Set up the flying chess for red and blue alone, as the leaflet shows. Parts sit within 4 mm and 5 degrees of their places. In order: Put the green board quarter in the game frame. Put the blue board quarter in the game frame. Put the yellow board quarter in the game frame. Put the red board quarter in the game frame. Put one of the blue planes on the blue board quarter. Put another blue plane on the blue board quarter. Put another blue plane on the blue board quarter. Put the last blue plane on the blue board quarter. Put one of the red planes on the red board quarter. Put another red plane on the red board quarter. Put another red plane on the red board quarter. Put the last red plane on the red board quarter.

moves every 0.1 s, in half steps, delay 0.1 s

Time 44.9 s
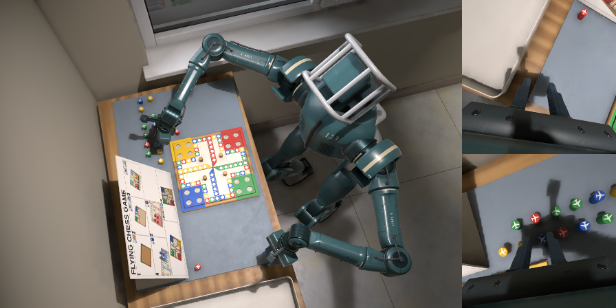C567 R412882427458591494487501599029e474815493 L522868308461591482458500591032e616827299

R498526499
R500516500
R500506500
hold
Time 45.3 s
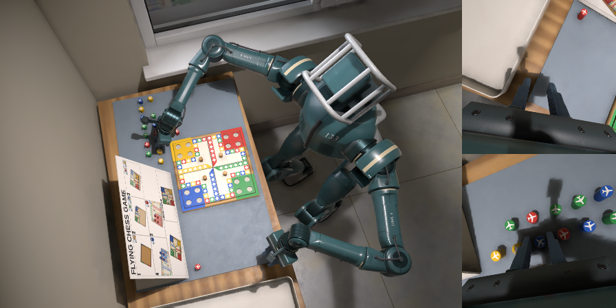C567 R412887427458591494487501599029e474816492 L522868308462591482458500591032e616827299

R500500500
hold
R500500500500500500471
hold
hold
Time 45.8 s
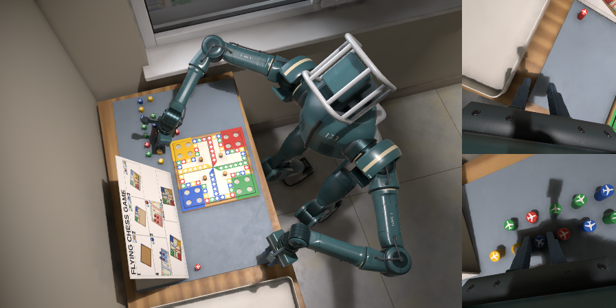C567 R412887427458590494487501599023e474816492 L522868308462591482458500591032e616827299

hold
R500498500
R500482500
R503464495500496500500
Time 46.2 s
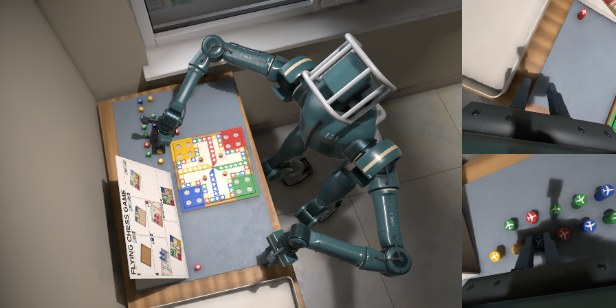C567 R412887427458591494487501599019e474816492 L522868308462591482458500591032e616827299

R517444468500486500500
R532436440500476500500e499472481
R549454413502466501500e496472466
R558476397502460501500e492480452
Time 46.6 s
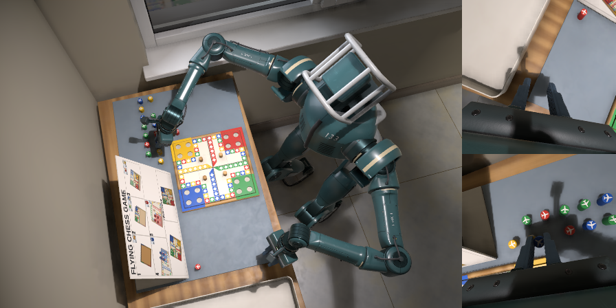C567 R417875418459590488474501597019e474811489 L522868308462591482458500591032e616827299

R559492391501458498500e491488445
R561500390501456498500
R562500388500454500500
R561500390498456499500
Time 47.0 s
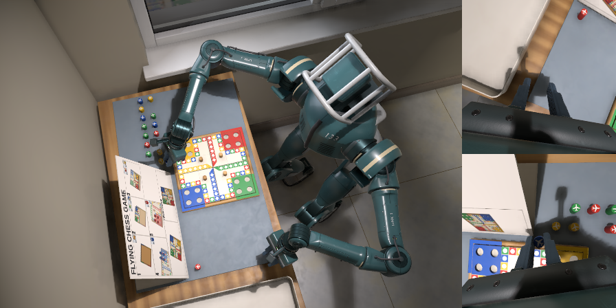C567 R431873393465591477444500583019e472809475 L522868308462591482458500591032e616827299

R559504391498458499500
R559508393500460500500e501504421
R551518409500468500500e504508429
R537526431499478502500e504514446
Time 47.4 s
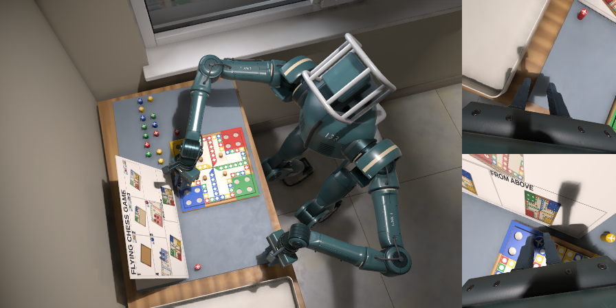C567 R442874372473591468423500564019e472810463 L522868308462591482458500591032e616827299

R522530459497488501500
R508526486500494500500
R501514498500498500500
hold
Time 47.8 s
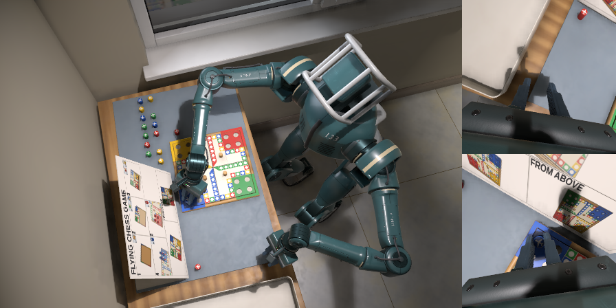C567 R448880362477591465416500555019e472813454 L522868308462591482458500591032e616827299

hold
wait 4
R499500502
hold
hold
